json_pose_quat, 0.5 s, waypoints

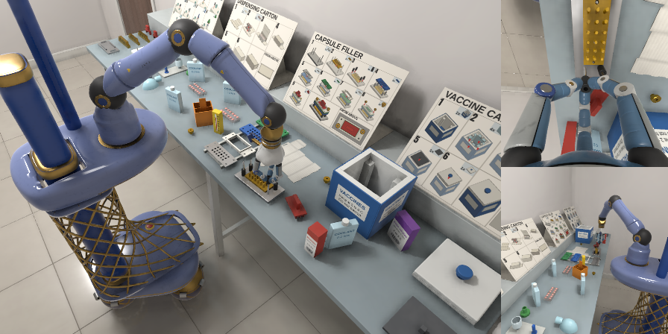R 373 -444 100, 0 2 -100, 91 -42 -1, 9, tips 0 -11 146, 12 7 146, -10 6 145. Base. Camera -156 -1031 906, 44 57 -69, 79 -61 0
{"arm": {"position": [0.373, -0.444, 0.100], "rotation": [0.009, -0.842, -0.539, -0.004], "gripper": 0.009, "thumb": [0.000, -0.011, 0.146], "index": [0.012, 0.007, 0.146], "middle": [-0.010, 0.006, 0.145]}, "base": [0.000, 0.000, 0.000]}

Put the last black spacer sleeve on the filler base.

{"arm": {"position": [0.372, -0.444, 0.055], "gripper": 0.000, "thumb": [0.001, 0.002, 0.139], "index": [-0.007, -0.003, 0.134], "middle": [0.007, 0.000, 0.135]}}
